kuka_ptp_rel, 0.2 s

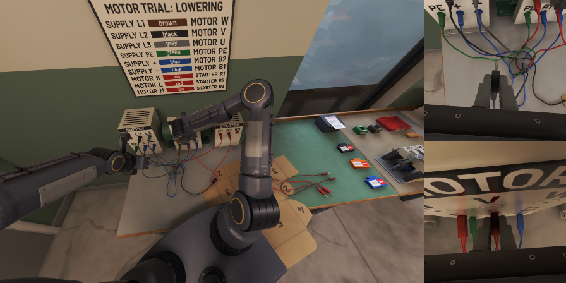R joints 21 46 42 106 -93 59 96, 544 -182 133, 44 -19 -88, -40 -91 0, 11. L joints -25 22 -3 118 -28 23 8, 453 49 210, 39 -26 -88, -56 -83 0, 11. Torso joints 592. Base. Head -31 52. Camera 38 -40 749, 53 -32 -78, -52 -85 0

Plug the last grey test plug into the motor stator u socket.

R: GRIP(24.2)
L: GRIP(0.2)
